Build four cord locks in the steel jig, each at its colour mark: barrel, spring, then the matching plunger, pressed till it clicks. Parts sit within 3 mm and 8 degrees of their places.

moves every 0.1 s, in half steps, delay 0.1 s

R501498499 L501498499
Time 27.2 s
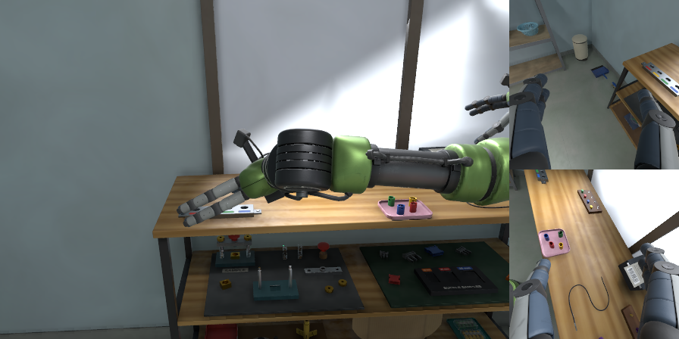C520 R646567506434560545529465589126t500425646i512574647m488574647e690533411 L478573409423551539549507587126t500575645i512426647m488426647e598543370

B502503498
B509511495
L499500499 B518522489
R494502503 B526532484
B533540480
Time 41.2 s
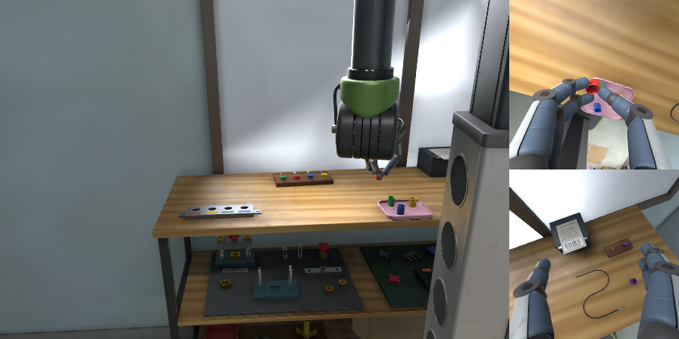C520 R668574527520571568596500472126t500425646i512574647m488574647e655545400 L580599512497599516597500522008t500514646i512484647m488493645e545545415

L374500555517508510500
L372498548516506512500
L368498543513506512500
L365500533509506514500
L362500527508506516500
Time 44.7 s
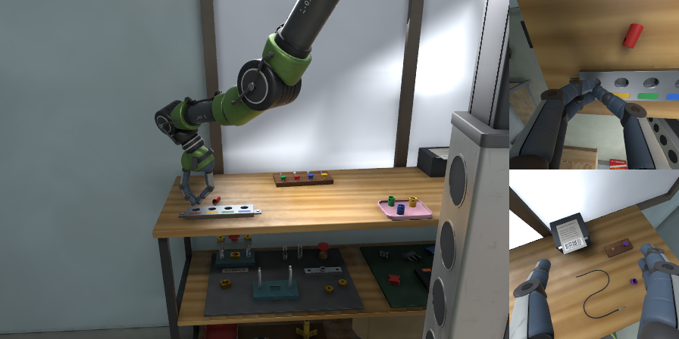C520 R668574527520571568596500472126t500425646i512574647m488574647e655545400 L454613503488599498598512487000t500506646i512494647m488495647e505528452

L505494504501490498500t500508500i500491500m500493500
L509492509501480498500t500517500i500485500m500483500
L513488517501470496500t500519500i500483500m500480500
L516486522501462496500t500514500
L518484526502456494500
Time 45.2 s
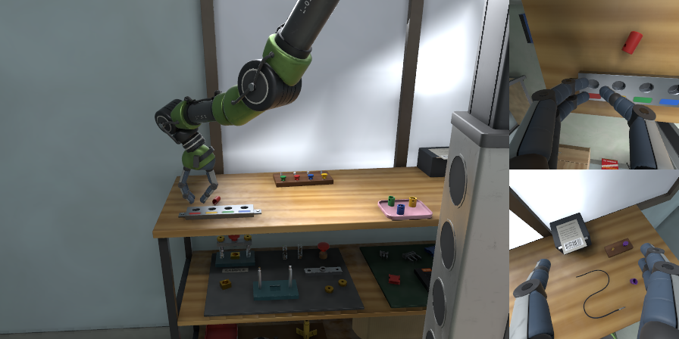C520 R668574527520571568596500472126t500425646i512574647m488574647e655545400 L456612506490599496599510502029t500524645i512477646m488478646e505528453

L518484526504452495500
L517484527504452495500
L517482527504452495500
L517482527505452496500
L518484526505450496500
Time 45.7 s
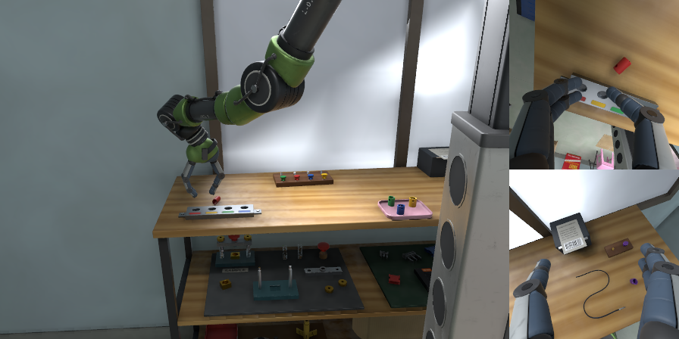C520 R668574527520571568596500472126t500425646i512574647m488574647e655545400 L459609512495600496594507533035t500527645i512474646m488475646e508530452

L518486526505450496500
L518488526505450496500
L520492527505452496500
L520500527505454496500
L518508526507456497500
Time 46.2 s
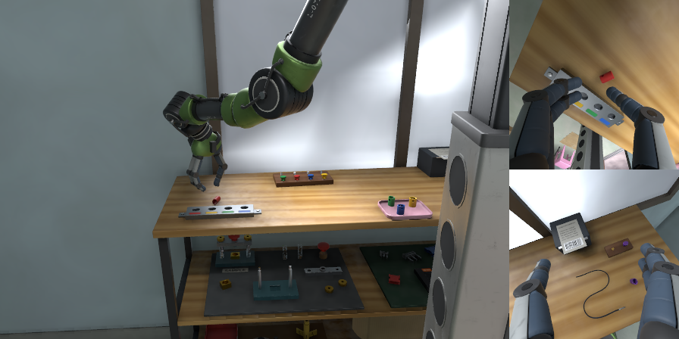C520 R668574527520571568596500472126t500425646i512574647m488574647e655545400 L463607518499600498574502568035t500527645i512474646m488475646e512533449

L515522521506462499500
L509534511503474500500
L504534505
L503524500
L501510498
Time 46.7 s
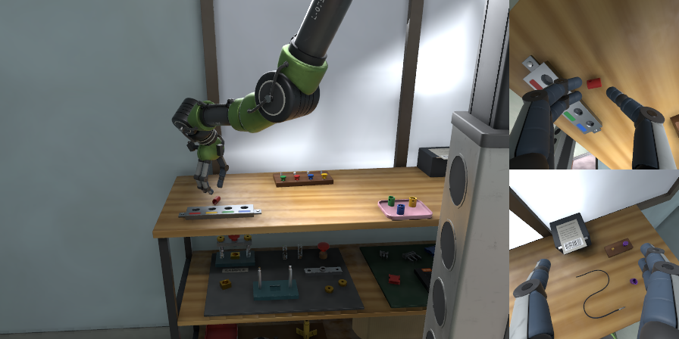C520 R668574527520571568596500472126t500425646i512574647m488574647e655545400 L465613521500600499561500580035t500527645i512474646m488475646e513533449

L501500498502500501500
L502498497
hold
hold
L500508497
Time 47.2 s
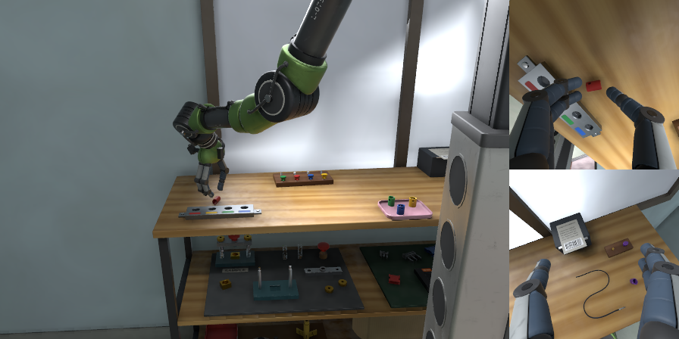C520 R668574527520571568596500472126t500425646i512574647m488574647e655545400 L465614521500600500560500580035t500527645i512474646m488475646e514534449

L498518499
L498524499
L501524498
L502524497
L502522497
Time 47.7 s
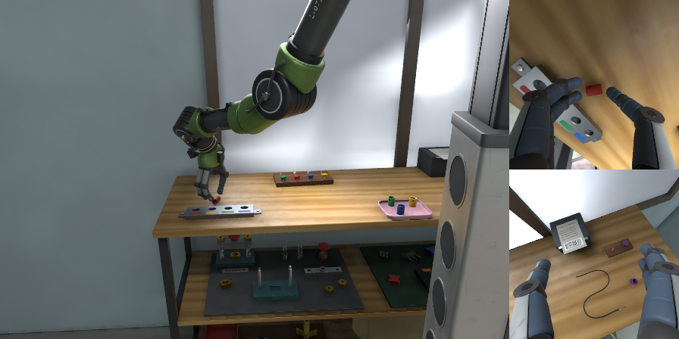C520 R668574527520571568596500472126t500425646i512574647m488574647e655545400 L465618521500600500560500580035t500527645i512474646m488475646e512532450

L501514498
hold
hold
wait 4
L504496498
hold
